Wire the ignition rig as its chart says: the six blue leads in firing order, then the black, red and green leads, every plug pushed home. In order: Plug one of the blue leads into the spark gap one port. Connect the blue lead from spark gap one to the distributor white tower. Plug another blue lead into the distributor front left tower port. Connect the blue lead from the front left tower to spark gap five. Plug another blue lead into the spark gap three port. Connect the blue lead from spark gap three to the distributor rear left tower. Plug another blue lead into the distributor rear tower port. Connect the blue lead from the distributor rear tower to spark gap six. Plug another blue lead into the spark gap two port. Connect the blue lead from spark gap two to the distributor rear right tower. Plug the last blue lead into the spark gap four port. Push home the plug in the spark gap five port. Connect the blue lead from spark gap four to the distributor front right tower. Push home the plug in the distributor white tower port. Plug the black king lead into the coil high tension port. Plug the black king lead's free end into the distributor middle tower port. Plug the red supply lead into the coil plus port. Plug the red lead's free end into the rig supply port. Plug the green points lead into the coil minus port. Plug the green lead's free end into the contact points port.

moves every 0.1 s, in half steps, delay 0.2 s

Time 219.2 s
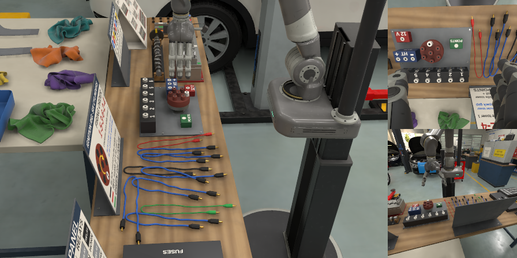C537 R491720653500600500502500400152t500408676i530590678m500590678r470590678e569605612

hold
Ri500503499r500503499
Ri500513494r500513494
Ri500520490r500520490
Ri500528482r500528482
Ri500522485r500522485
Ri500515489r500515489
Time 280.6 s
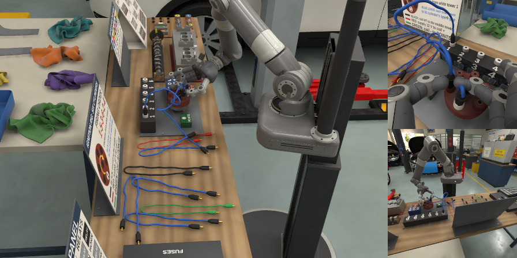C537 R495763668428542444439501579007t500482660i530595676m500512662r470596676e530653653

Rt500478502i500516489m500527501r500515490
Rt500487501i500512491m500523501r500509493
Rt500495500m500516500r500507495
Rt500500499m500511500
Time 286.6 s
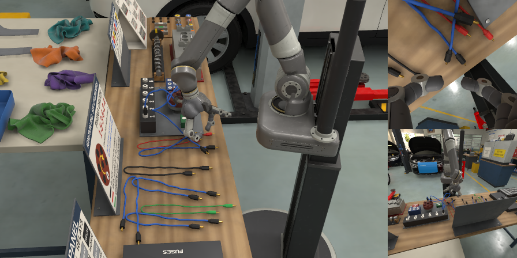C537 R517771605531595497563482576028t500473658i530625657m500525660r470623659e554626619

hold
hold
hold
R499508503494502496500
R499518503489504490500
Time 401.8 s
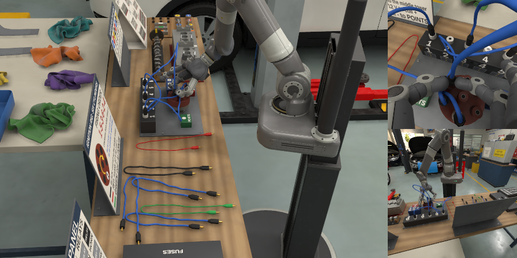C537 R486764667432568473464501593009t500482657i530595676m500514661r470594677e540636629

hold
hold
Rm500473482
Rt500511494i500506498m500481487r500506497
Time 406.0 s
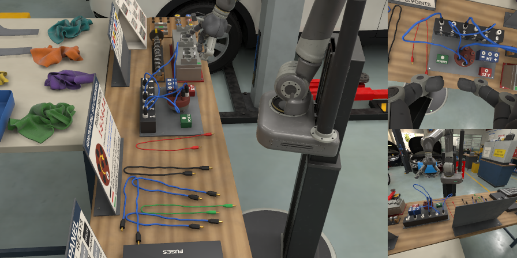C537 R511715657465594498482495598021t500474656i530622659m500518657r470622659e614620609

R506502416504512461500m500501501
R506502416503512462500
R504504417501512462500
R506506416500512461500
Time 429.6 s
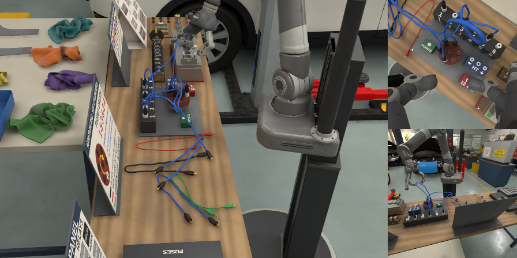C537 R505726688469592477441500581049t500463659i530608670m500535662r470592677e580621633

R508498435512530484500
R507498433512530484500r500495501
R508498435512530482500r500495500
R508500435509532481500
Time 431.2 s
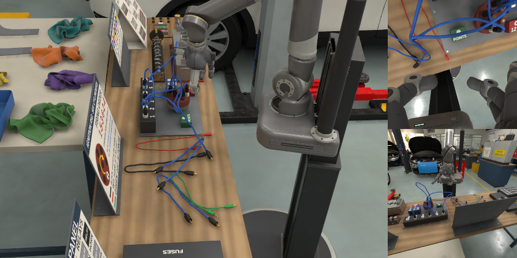C537 R510733628507599515525484595049t500463659i530608670m500535662r470567678e591617608

R481554447506512508500
R474560477504506509500
R477556497501504508500
R485540505
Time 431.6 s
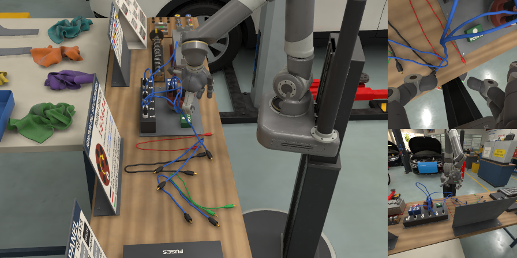C537 R507744612504598522538479590049t500463659i530608670m500535662r470567678e583618611

R492524506500500504500
hold
hold
hold
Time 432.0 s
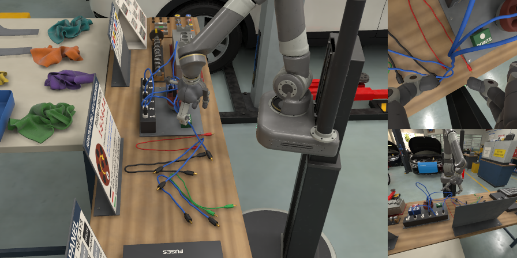C537 R503753612500597522540479589049t500463659i530608670m500535662r470567678e573620616

hold
hold
R499510503t500503499i500517487m500497498r500522497
R498522505t500505499m500490498r500557478
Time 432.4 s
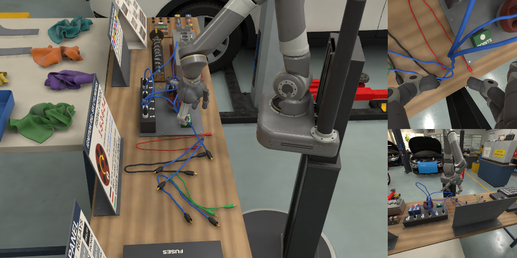C537 R503753612500597523540480589049t500463659i530608670m500535662r470567678e574619616

R500536509t500508498m500495499e467512524
R500546511m500495500r500536481e459514527
R499548512500500500500m500497500
R500544509t500493504m500497499r500503498
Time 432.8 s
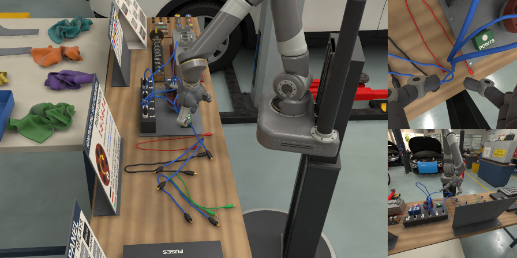C537 R502759613500597523540479589037t500469658i530622659m500529660r470618661e570621618

R501534508t500502501i500502498m500497500
R501526506
R501518506m500499500
R500512504
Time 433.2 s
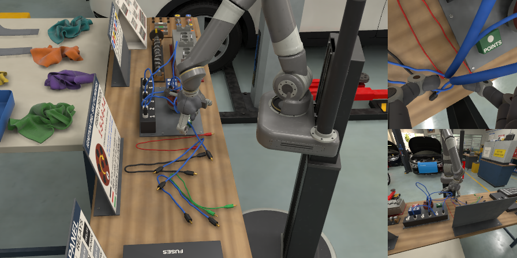C537 R502768615500597523540479589034t500468659i530623659m500526660r470625657e561624622

Ri500503497
hold
hold
Rt500504500i500502498m500495500
hold
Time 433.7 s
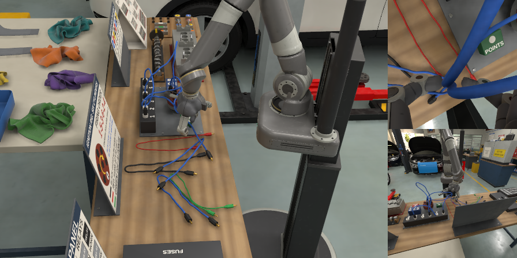C537 R502770616500597523540479589030t500472658i530622659m500525660r470624657e559625623

Rt500504500
Rt500504500m500495500
Rm500495500
Rt500503499m500495500
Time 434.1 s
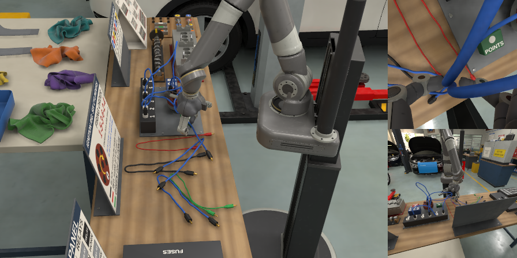C537 R502770616500597523540479589022t500476658i530621660m500521660r470624657e559625623

Rt500504499m500495500
Rm500495500
Rt500504500m500495500
Rt500504500m500495500
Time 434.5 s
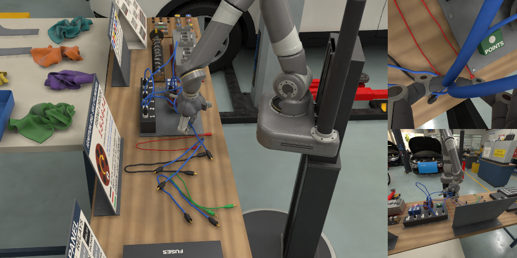C537 R502770616500597523540479589013t500479658i530621660m500515660r470624657e559625623

Rt500504500m500495500
Rt500504500m500495500
Rt500505500m500495500
Rm500494499
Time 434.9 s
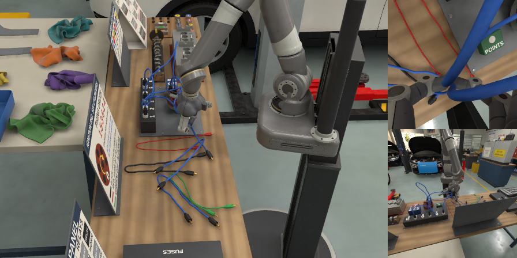C537 R502770616500597523540479589005t500483658i530621660m500510661r470624657e559625623

Rt500503498m500494497
Rt500510494i500499500m500484490r500494505
Rt500515490i500496503m500476483r500493506
Rt500517489i500493505m500474481r500492506
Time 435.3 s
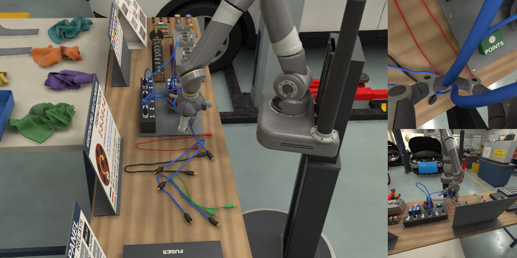C537 R502770616500597523540479589002t500484659i530621660m500510662r470624657e559625623

Ri500494504r500492506
Rt500515491i500496503m500476483r500492506
Ri500499501r500492505
Rr500492505
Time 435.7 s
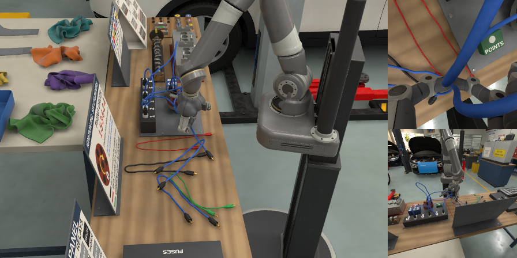C537 R502770616500597523540479589000t500486657i530608670m500507659r470615664e559625623

Ri500501499r500492505
R500494500r500492505
R502484499503500501500r500492505
R504468498506500504500i500497502r500491504
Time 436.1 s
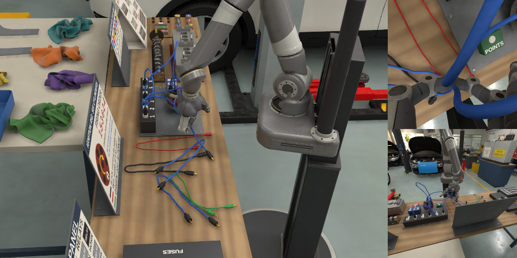C537 R502770616500597523540479589000t500486657i530608670m500507659r470606671e559625623

R504454498509498505500i500496503
R504446498511496506500r500495502
R505444498514496507500i500499500
R506440495517496508500i500502498
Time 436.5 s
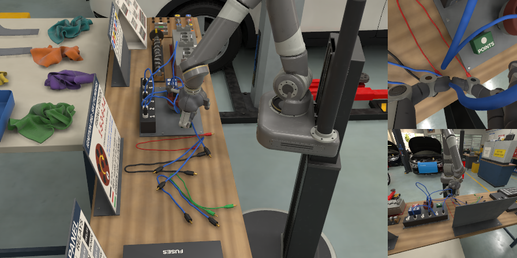C537 R503762616497596528540476588000t500486657i530606672m500507659r470596675e565622619

R507438492519496509500i500503498
R508438490520494511500
R507438490521494513500
R507448492519494509500
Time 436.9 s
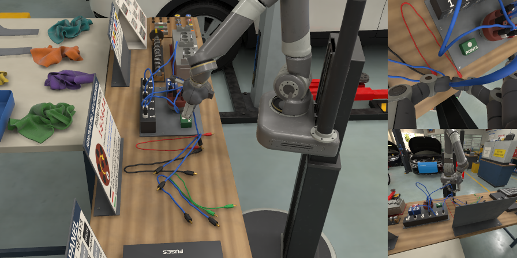C537 R504749615489591539539468586000t500486657i530602674m500507659r470595676e579619612

R506464493513496505500
R501478497508498503500
hold
hold
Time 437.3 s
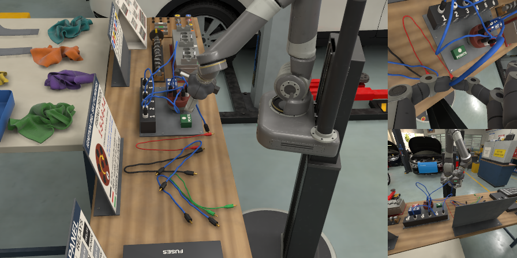C537 R505738613481585549538460583000t500487657i530605672m500507659r470595676e590618607

hold
hold
hold
hold
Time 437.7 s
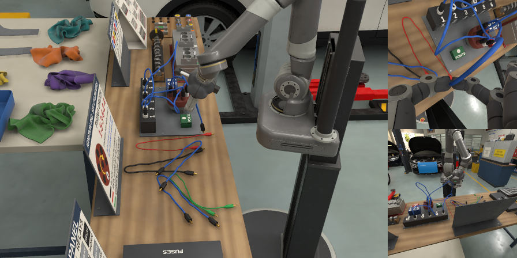C537 R505738614481585550538460583000t500487657i530605672m500507659r470595676e591618606

hold
hold
hold
hold
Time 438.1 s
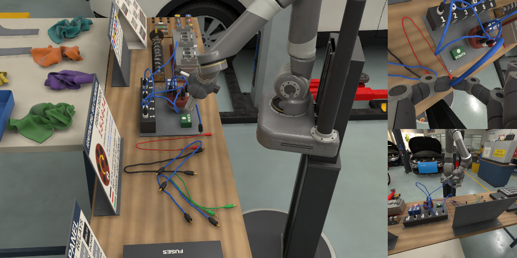C537 R505738613481585550538460583000t500487657i530605672m500507659r470595676e591618606

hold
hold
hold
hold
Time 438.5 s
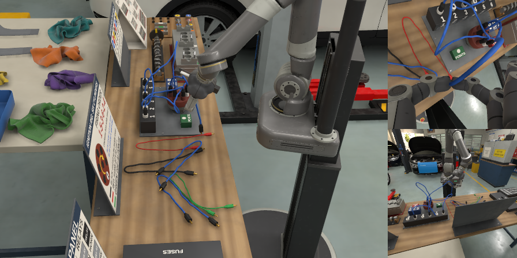C537 R505738613481585550538460583000t500487657i530605672m500507659r470595676e591618606

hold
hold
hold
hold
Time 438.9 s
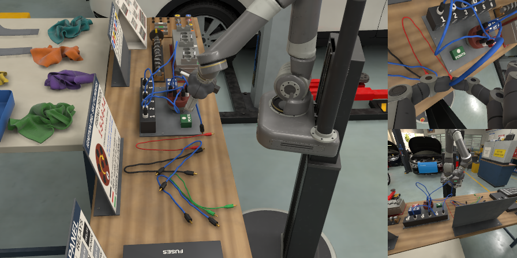C537 R505738614481585550538460583000t500487657i530605672m500507659r470595676e591618606

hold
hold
R505502498497504497500
R511506495492510493500
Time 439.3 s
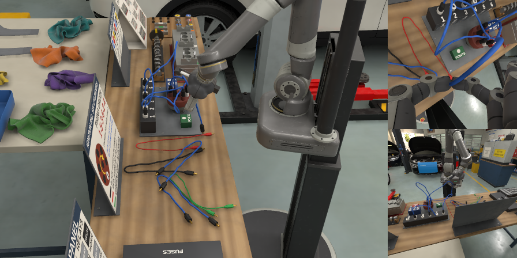C537 R505738614481585550538460583000t500487657i530605672m500507659r470595676e591618606

R519510494486516489500
R523512492481520487500
R526512490477522484500
R526514490476524485500
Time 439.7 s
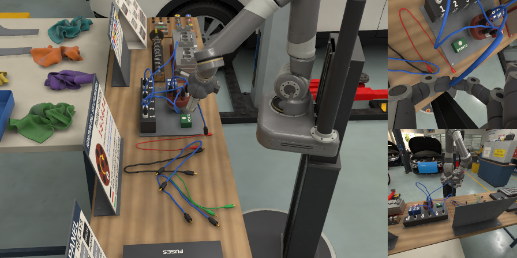C537 R509740612491589544543464582000t500487657i530605672m500507659r470595676e589618607

R525514491476522485500
R527514492476522485500
R527516492476520485500
R524518494476520486500
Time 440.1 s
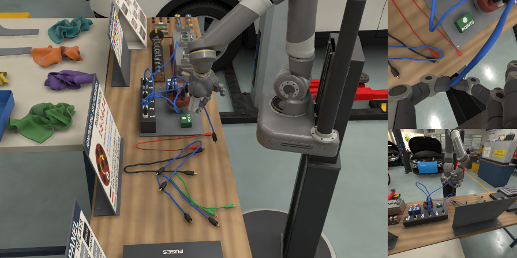C537 R515743610508596528553472580000t500487657i530605672m500507659r470595676e587618609

R515526495480518489500
R511534500483514492500
R507540501484512494500
R503542503485512496500
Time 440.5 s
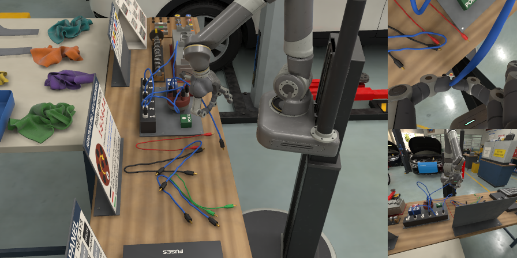C537 R520748608519598510562480575000t500487657i530605672m500507659r470595676e583618611

R502542504488510497500
R502540505489510496500
R501540508491508495500
R496538511494504496500
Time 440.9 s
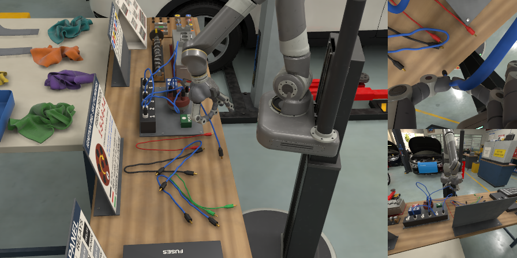C537 R520757608523597498568485572000t500487657i530605672m500507659r470595676e574619616

R494536511495504498500e462514532
R495536513497504497500
R496536515497504497500
R495534513
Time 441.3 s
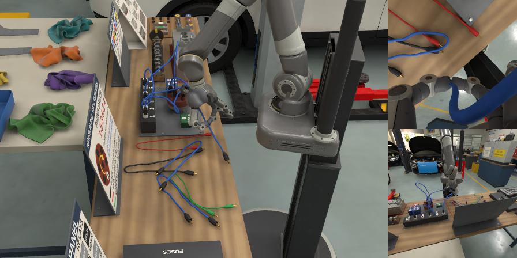C537 R520766611527596493570486570000t500487657i530605672m500507659r470595676e565622623

R498524510497502499500
R498514505
R499508503
hold
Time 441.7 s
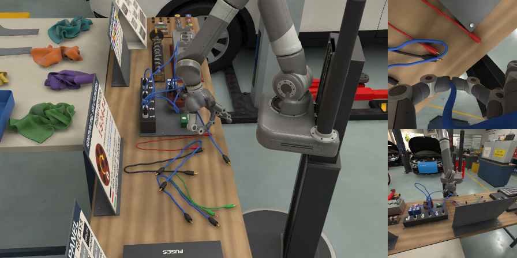C537 R519772613528595490571486569000t500487657i530605672m500507659r470595676e557626628

hold
hold
Rt500512493i500505497m500480486r500503499
Rt500502497i500510493m500494494r500514493
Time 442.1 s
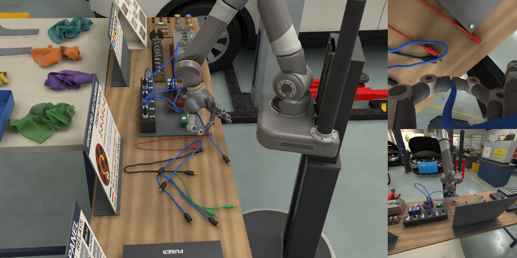C537 R519773613528595490571486569000t500487657i530605672m500507659r470595676e556626629

Rt500490501i500516488m500512500r500519489
Rt500486502i500512491m500518501r500521487
Rt500485502m500519501r500518487
Rt500490501i500506495m500512501r500513490
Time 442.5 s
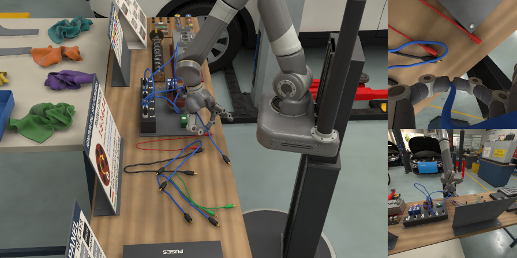C537 R519773613528596490571486569006t500483657i530616664m500512659r470609669e557626629

Rt500496500i500505495m500504500
Ri500504496
Rt500501500i500503497m500499500
Ri500503497
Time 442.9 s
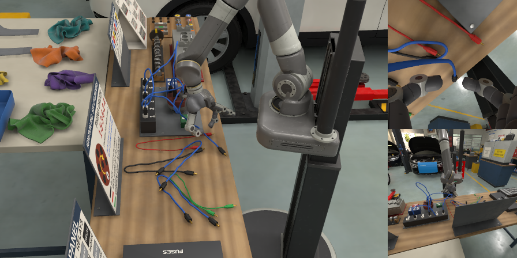C537 R519773613528595490571486569032t500471658i530622659m500527660r470624658e557626629

R502496499
R503488497
R505480491i500503497
R509472485499502498500
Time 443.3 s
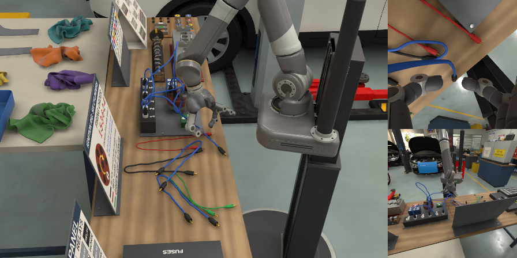C537 R519772613528596490572486569031t500472658i530621661m500526660r470624657e557626629

R514468476
R519470465499504498500i500503497
R522472455497506497500
R522474451497506497500
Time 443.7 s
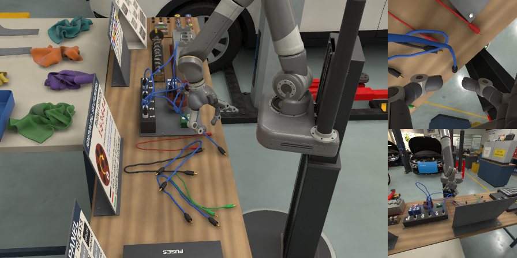C537 R522766609528595490572486568030t500472658i530620661m500526660r470624657e563623625

R519480459497504497500i500503497
R515486469497504497500i500506494
R508492483
Ri500507494
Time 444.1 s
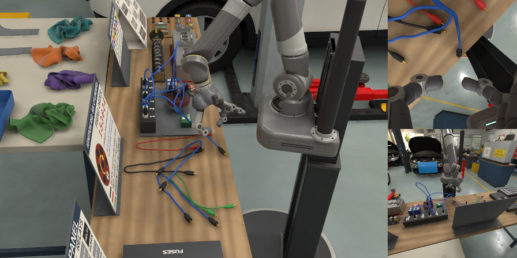C537 R526761599529595487575486565030t500472658i530618663m500526660r470624657e569621620

hold
R500500500i500503497
Ri500503497
R503508501t500501499m500498499r500499500
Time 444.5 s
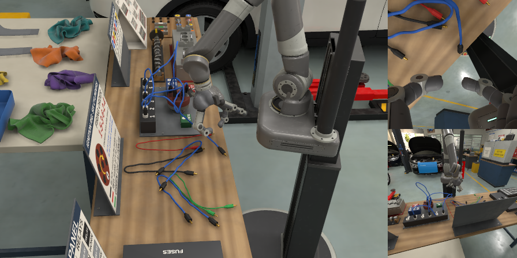C537 R527760598530594486575486564030t500472658i530623659m500526660r470624657e570620619

R506520504503500497500t500503499i500501499m500495498r500496503
R510538508504500494500t500501499i500504496m500498499r500500499
R515556513505500491500t500502499i500502498m500496499r500498502
R520566515508500490500t500500501i500505496m500502501r500503498
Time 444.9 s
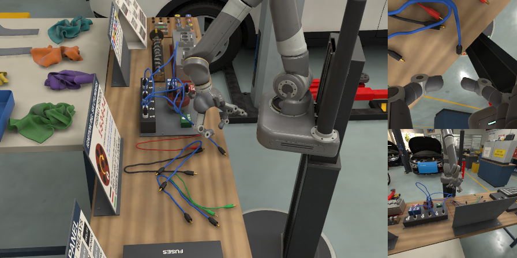C537 R528763598531594487575484564027t500473657i530620661m500523659r470622659e568621620

R520568515508498490500i500503497r500502499e425536527
R517566514507498492500t500499501i500505496e429538523
R514560516506500495500i500505496e437536515
R510550513505500496500e449530510
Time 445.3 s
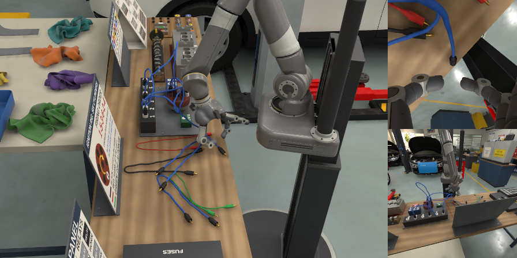C537 R532778602539592492573475564027t500474658i530620661m500524660r470625657e553628625

R502538510i500503497
R499524507
R500512504
R501506502
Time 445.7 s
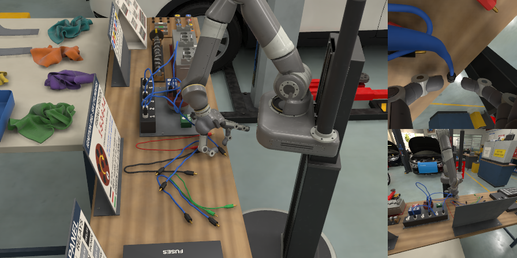C537 R533788604542591494572471563028t500473658i530624657m500525660r470625657e541635628

hold
R500500500
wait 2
Rt500505500m500496500
hold
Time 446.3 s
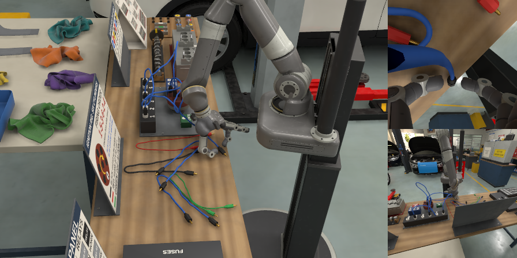C537 R533789605541591494572471563028t500473658i530624657m500525660r470625657e539636629

Rt500505500m500495500
Rt500504500m500495500
Rm500496500
Rt500503500m500495501
Rt500503500m500495501
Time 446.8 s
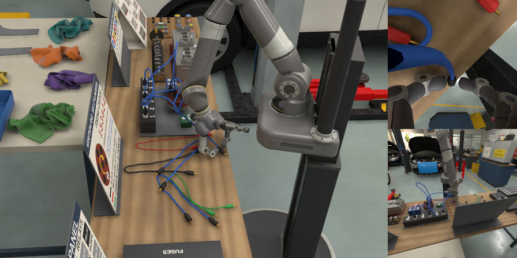C537 R533789605541591494572471563018t500478658i530624657m500520660r470625657e539636629

Rt500504499m500495500
Rt500504500m500494500
Rt500502498m500495497
Rt500507495i500495505m500486492r500497503
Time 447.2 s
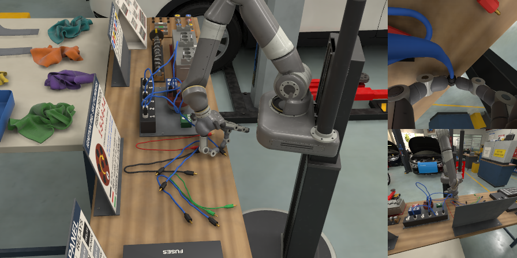C537 R533789605541591494572471563010t500481658i530624657m500515661r470625657e539636629

Rt500513491i500493506m500478485r500493506
R500498500t500515490i500493506m500476483r500492506
R502494499t500516490i500492506m500474483r500492506
R501488497i500492506r500492506
